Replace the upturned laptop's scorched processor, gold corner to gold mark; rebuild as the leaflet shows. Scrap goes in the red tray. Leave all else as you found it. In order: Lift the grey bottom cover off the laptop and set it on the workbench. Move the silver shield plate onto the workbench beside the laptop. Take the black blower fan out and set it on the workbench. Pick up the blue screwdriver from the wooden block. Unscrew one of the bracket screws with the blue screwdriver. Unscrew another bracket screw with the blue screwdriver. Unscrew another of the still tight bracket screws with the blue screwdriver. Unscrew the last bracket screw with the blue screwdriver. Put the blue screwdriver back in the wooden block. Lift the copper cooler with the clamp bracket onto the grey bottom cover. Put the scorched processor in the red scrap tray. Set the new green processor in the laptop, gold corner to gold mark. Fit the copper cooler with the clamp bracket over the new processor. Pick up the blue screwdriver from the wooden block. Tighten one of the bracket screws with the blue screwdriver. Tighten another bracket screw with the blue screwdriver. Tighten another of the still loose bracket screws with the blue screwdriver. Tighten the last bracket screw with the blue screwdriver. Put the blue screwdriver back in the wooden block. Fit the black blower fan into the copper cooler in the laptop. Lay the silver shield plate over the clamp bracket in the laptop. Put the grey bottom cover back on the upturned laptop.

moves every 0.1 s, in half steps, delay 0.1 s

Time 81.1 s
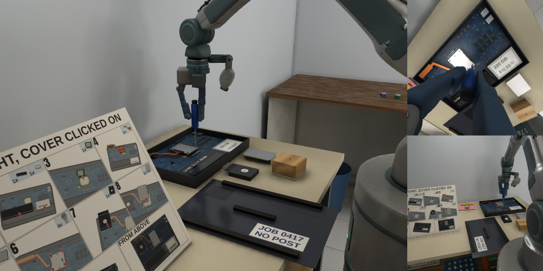C519 R495581523500600500599500489020e558469470

R497496488498626498500
R493498490499626498500
R491496492502626499500
R492498494501626498500
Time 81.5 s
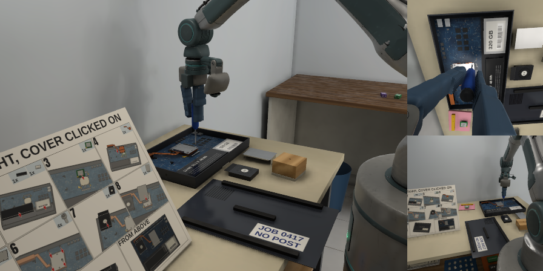C519 R494581521500600499555499416020e558469469

R491496495500626500500
R492498498500628500500
R492496500500628500500
R492498502500626500500
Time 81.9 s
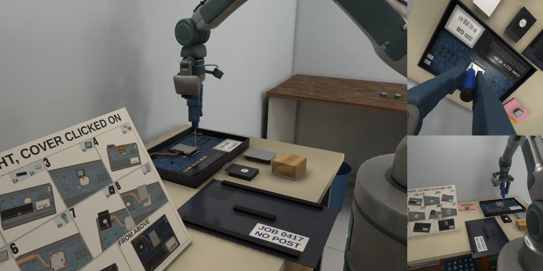C519 R492581521500600499470500405020e557470469

R493498503500626500500
R495498506502626499500
R495496509501628498500
R497496510501628498500
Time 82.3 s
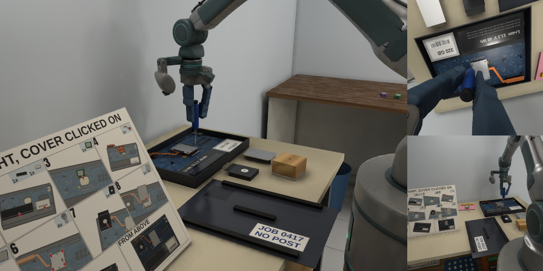C519 R490581522500600499408500462020e556471469

R502498509502628501500
R504498508502626500500
R505498507500626500500
R507498508500626500500
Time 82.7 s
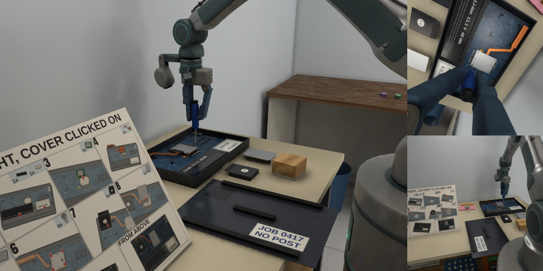C519 R490581524500600500412500547020e556472470

R509500506502618499500
R506504503501576499500
R501506498500522500500
R498506495500454500500
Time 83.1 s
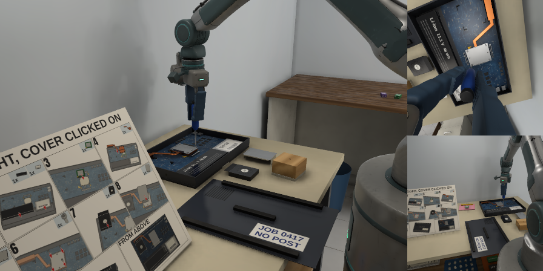C519 R491582525500600500460500592020e556472471

R494504493500404500500
R494504490500378500500
R497504489499374501500
R499504488500374503500
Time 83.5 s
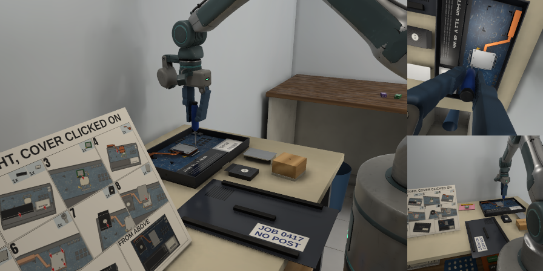C519 R490582524501600500413501549020e555473471

R502504488499372503500
R504504487500372502500
R506504488500372502500
R507504489500372502500
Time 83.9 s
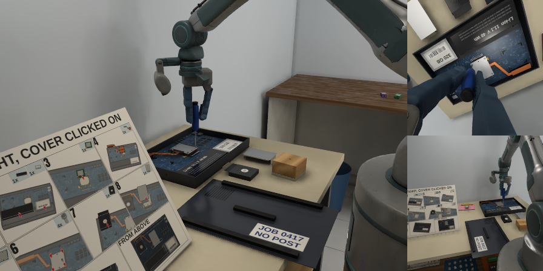C519 R490582522500600500406500465020e555472470

R508504493497372501500
R509504495500372500500
R512504496500372500500
R512504497501372502500
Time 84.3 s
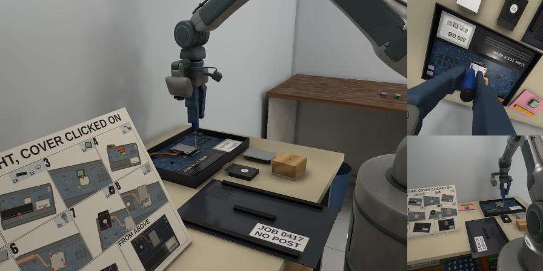C519 R492582521500600500468500405020e556471469

R512504499498374502500
R512504502498374500500
R509504504500372500500
R508504506500372500500
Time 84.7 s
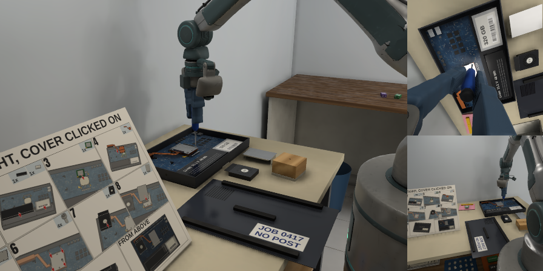C519 R494582521500600500552500415020e557470469

R507504508500372503500
R505504509500372503500
R502504508501372502500
R500504508502372500500
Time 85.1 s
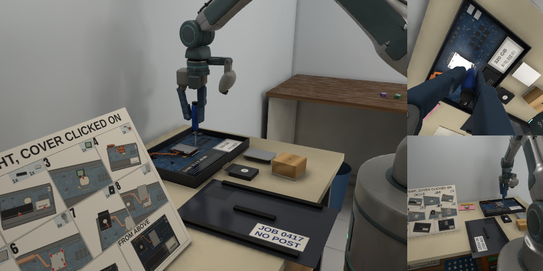C519 R495582523500600499599500486020e558470470

R498502508502380502500
R499496504500422502500
R500490500499468502500
hold
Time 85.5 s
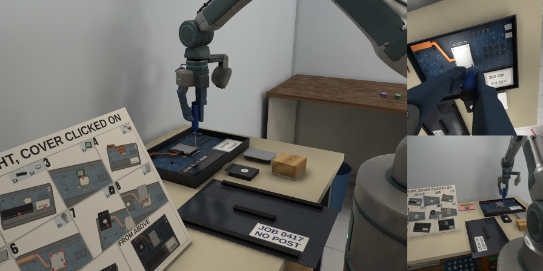C519 R494582525500600499586500550020e557471471

hold
R501496498
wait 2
R504496498
R502494497500508500500
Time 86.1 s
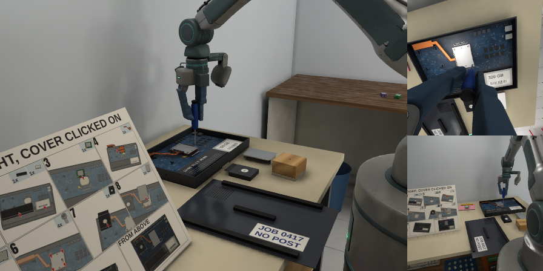C519 R494581525500600499586500551020e558470471

R499494495501548498500
R493496489501592498500
R489498486501616498500
R487498485500620500500
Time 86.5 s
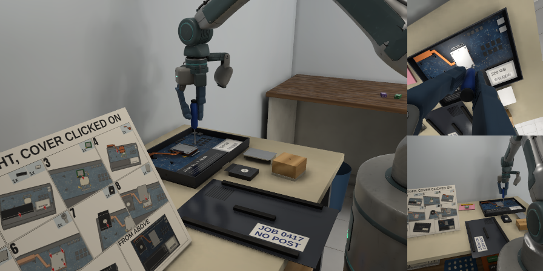C519 R494581524500600500598500522020e557470470

R484498486500620500500
R483496487500622500500
R480496489500622500500
R479496491500622500500
